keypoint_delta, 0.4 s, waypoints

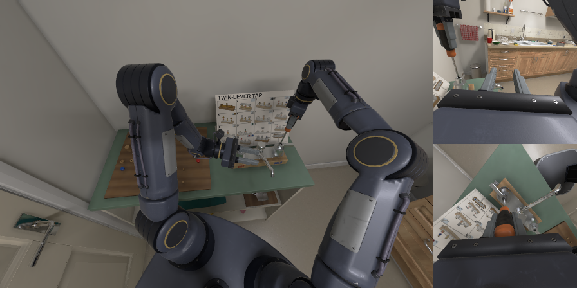R 319 462 477, 0 100 0, -54 0 -84, 29. L 146 484 318, 98 5 -21, -21 0 -98, 36. Base. Head 25 52. Camera 1583, 0 79 62, 100 0 0

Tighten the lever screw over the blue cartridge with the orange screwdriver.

R502500498468499479531499522 L500500500501500500500500500 B500500500
